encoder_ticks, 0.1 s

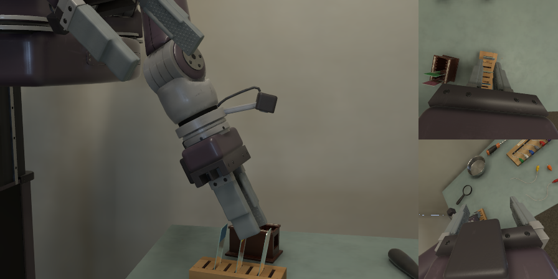R joints 54 -3 35 140 -50 -41 28, 324 -364 307, 72 -13 -69, -39 -89 -24, 94. L joints -59 61 24 65 119 -25 104, 403 -225 89, 46 -5 -89, -17 -99 -3, 25. Torso joints 864. Camera 470 -860 292, -19 97 -15, 98 19 0
2665,2009,2442,3644,1477,1582,2369,94,1376,2741,2320,2785,3407,1765,3230,25,864

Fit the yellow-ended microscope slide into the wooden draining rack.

2665,2009,2443,3643,1477,1582,2369,94,1376,2750,2322,2777,3403,1767,3235,21,864
